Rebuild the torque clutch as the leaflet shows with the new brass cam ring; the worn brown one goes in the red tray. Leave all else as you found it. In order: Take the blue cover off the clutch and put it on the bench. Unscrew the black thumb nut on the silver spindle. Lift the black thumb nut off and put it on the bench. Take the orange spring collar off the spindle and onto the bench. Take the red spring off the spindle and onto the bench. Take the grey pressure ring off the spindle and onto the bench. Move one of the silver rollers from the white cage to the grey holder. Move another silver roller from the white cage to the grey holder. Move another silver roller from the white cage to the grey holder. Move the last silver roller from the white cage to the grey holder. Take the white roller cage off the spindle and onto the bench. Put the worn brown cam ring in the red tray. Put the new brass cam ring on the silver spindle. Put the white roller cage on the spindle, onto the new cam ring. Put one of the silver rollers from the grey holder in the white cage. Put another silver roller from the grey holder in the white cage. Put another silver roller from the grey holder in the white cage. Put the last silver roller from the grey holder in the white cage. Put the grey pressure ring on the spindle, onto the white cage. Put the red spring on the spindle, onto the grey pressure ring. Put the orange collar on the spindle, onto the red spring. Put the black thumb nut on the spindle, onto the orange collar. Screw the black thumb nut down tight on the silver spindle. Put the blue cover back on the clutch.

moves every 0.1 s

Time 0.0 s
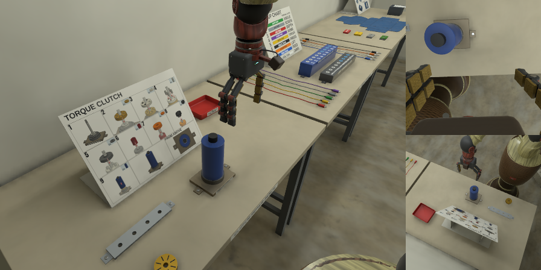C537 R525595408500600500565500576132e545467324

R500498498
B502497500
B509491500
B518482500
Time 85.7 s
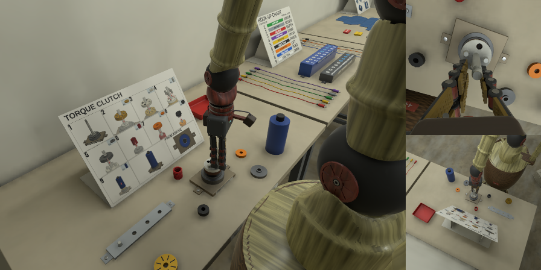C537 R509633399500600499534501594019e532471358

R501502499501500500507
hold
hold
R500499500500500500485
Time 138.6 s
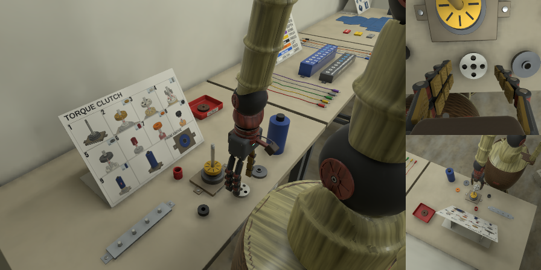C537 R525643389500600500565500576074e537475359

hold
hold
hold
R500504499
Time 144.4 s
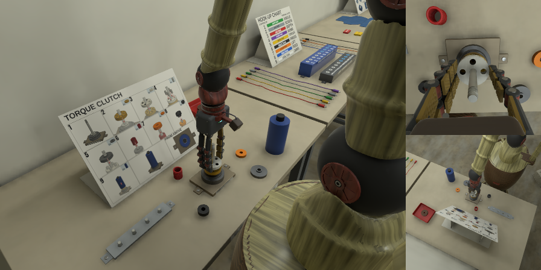C537 R504635402500600499564500577054e528473360

R501506499501500500514
R500502499500499500510
hold
R501499499500500500500
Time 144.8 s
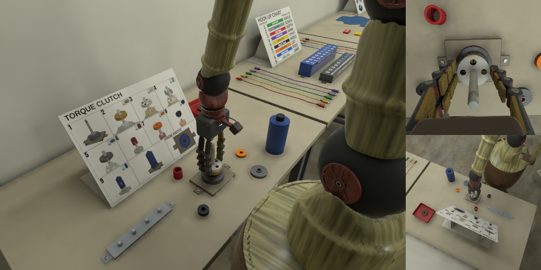C537 R503637402500600500564500577063e528475361

hold
R501498499
hold
hold
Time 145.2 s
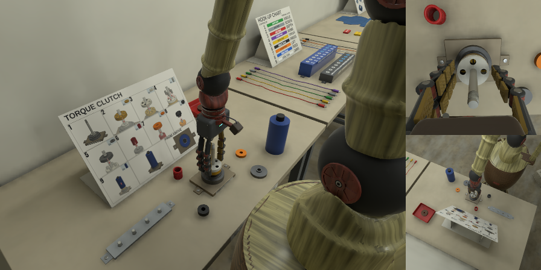C537 R504637402500600500564500577064e528474361

R500492500
R501483500
R501469499500496500500
R500458498500490500500
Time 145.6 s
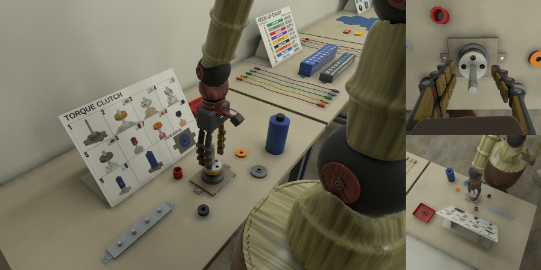C537 R504628402500600500561500579064e530471357

R496450496500482500500
R492449493500475500460
R485452488500470500460
R478460482499467500460
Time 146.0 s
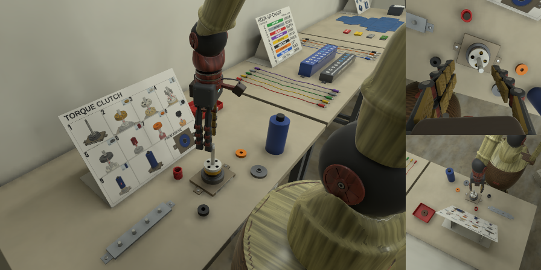C537 R499608398500600501528499596064e537461342

R470472475499466499500
R464484470499466500500
R461499467499466500500
R461510467499465501500
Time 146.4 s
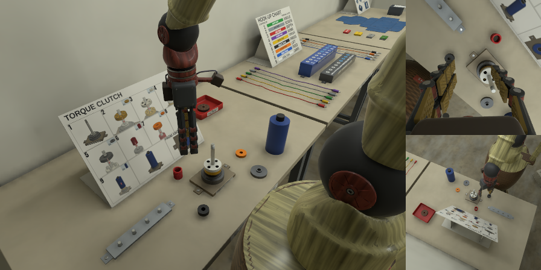C537 R484604386501600501479500598060e535459335

R463520469499465501460
R466528471499466501462
R471536474499466501500
R476541478499466502500
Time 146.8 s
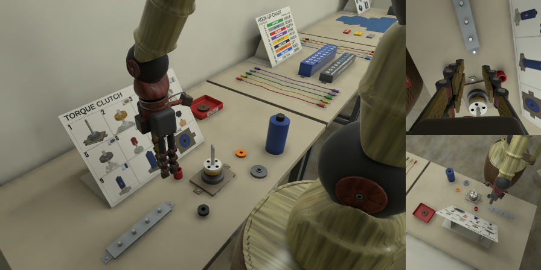C537 R470617375502600500435501576027e523464337

R482546483499466502500
R488549488499467502500
R493550493500472501500
R497548496500479501500
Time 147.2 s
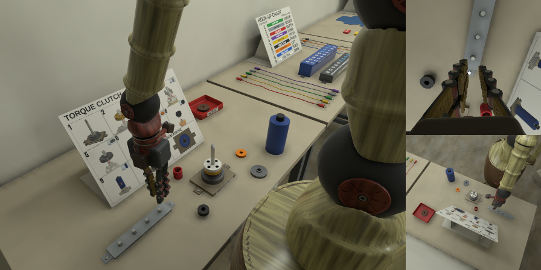C537 R465637370501600500409501541019e508474344

R500538497500488501500
R501526499500494502496
R501514499
R501507500500500501481
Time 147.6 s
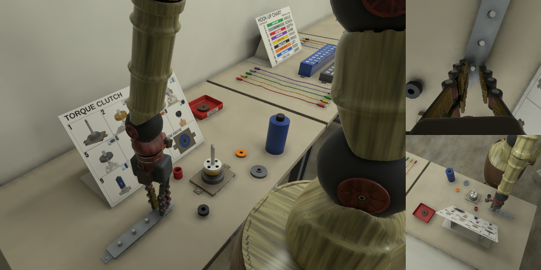C537 R465648370500600500406500534019e501482348

hold
hold
hold
hold
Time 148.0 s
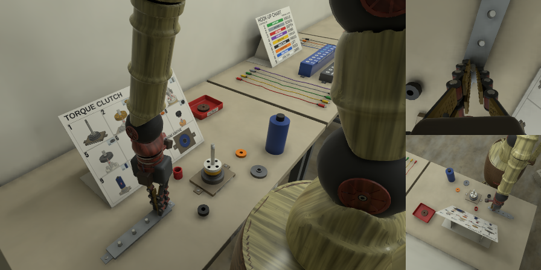C537 R465648370500600499406500534009e500483349

hold
hold
hold
hold
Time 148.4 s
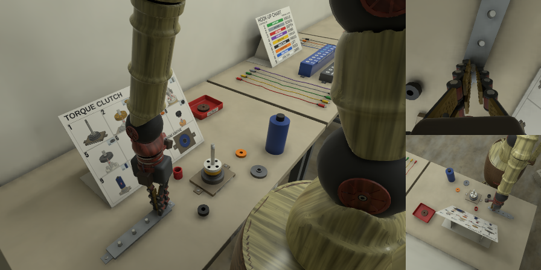C537 R465648370500600499406500534008e500483349

hold
hold
R502499500
R502499501
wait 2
R502492500
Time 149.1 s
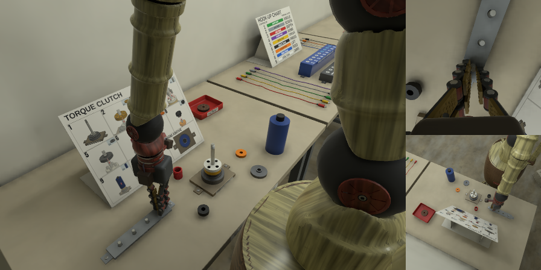C537 R465648370500600499406500534008e500483349

R502483501
R504468503
R508458506
R515453514
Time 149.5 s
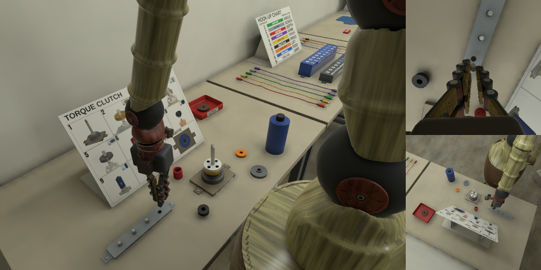C537 R466637371499600500406499534008e508475345

R523455521
R529459528
R533463532
R536467534
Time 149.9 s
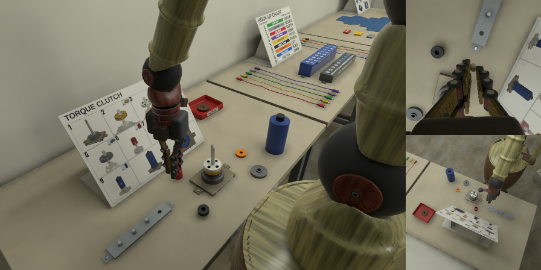C537 R477620382499600499406499534008e523466342

R537470535
R539474535
R540477536
R542481537
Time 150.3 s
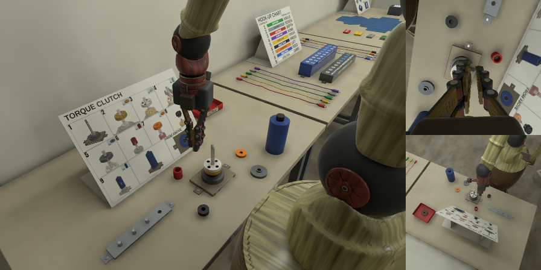C537 R493609396499600499406499534008e534461342

R542486537
R537495531
R529507522
R517522510
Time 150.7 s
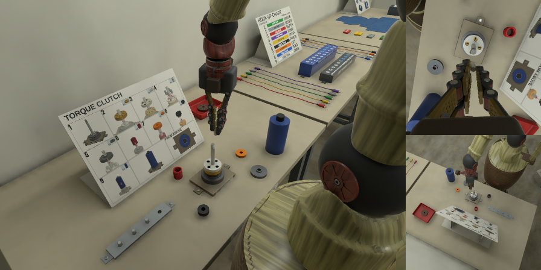C537 R508608410499600499406500534008e539462347

R506534500
R498543492
R494544489
R495534492
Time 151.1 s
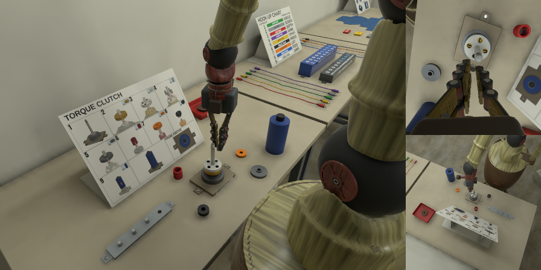C537 R508624408501600499406501534008e534469357

R498521495
R500510497
hold
hold
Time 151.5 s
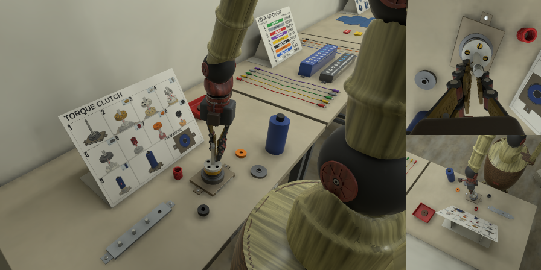C537 R507631407500600499406500534008e532472360

hold
hold
hold
R500499499
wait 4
R501500499
R501502499
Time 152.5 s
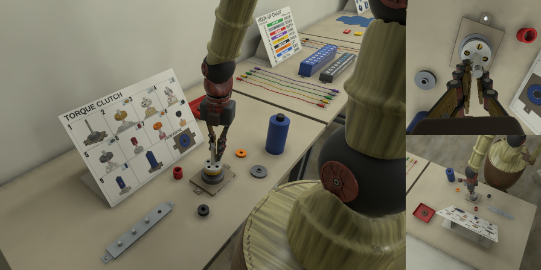C537 R507631407500600499406500534008e531472360

R500504499
R500505499
R501505499
R501504499501500500506
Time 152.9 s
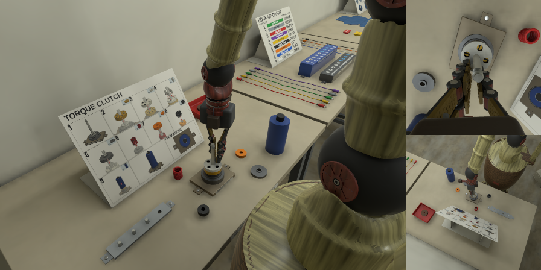C537 R507633407500600499406500534008e531473362

R501502499
R500500499500500500515
R500499499500500500510
hold
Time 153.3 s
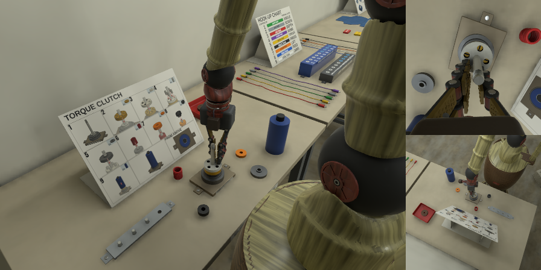C537 R507634407500600500406500534014e530474362

hold
hold
hold
hold
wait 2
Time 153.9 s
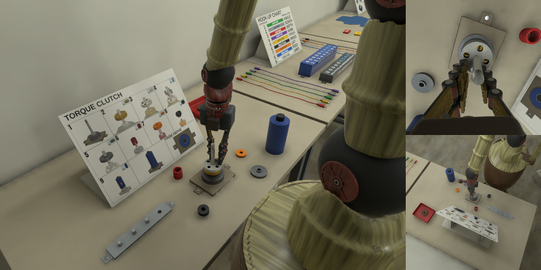C537 R507634407500600500406500534019e530474362

R501492499
R501484499
R500470499500501500500
R500459499500503500500
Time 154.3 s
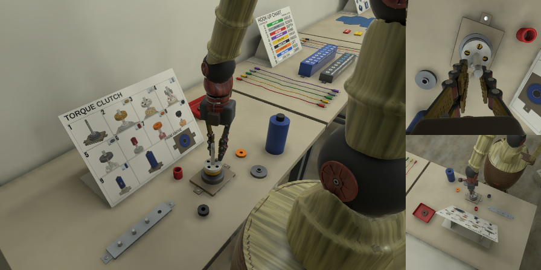C537 R507628407500600500406500535019e532470358

R499450498500505500500
R497448495500508500500
R491454490499510500500
R484465485499511500500
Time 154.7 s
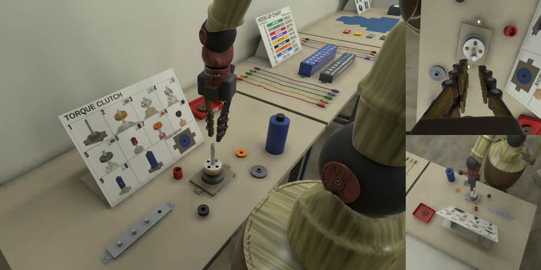C537 R505608405500600501410499544019e539461344

R475480478499512500500
R468493471499512500500
R465506466499512500500
R464515465499511500500
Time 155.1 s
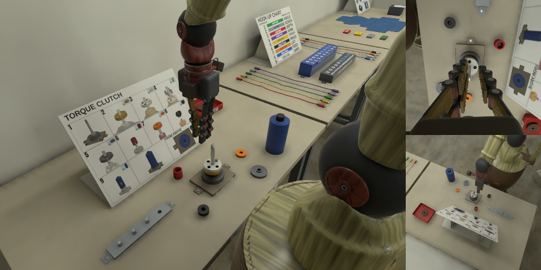C537 R493604394500600501419500559019e537459337

R465521465499511501500
R465525466500512501500
R467527467500512501500
R468529468499512501500
